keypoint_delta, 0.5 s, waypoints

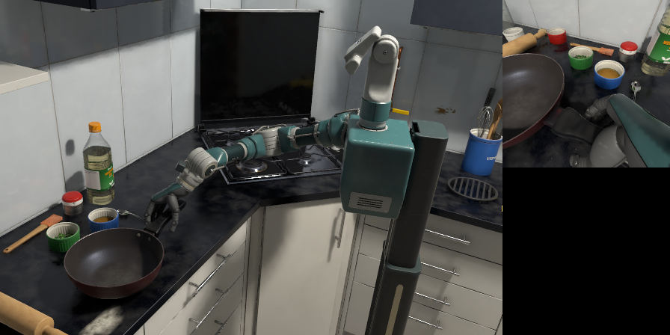R -218 794 1170, -2 82 -57, -95 16 27, 54, tips 15 13 124, 21 82 125, 4 81 125, -12 82 122, -28 84 109. Base. Camera 1751, 2 45 89, 100 -6 0

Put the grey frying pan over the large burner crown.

R500505500492502502507499498t500505500i500495500m500495500r500495500l500496500 B500500500
